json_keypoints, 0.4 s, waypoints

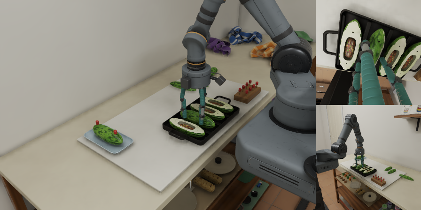R 427 -39 62, 0 0 -100, 88 -48 0, 71. Base. Camera -132 727 671, 61 -61 -51, -73 -68 -6
{"arm": {"points": [426.8, -38.9, 181.8, 386.8, -17.9, 61.8, 466.5, -61.0, 61.9]}, "base": [0.0, 0.0, 0.000]}

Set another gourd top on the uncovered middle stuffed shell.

{"arm": {"points": [426.9, -39.3, 185.8, 383.6, -16.4, 65.9, 469.7, -62.5, 65.7]}, "base": [-0.3, -0.2, 0.001]}
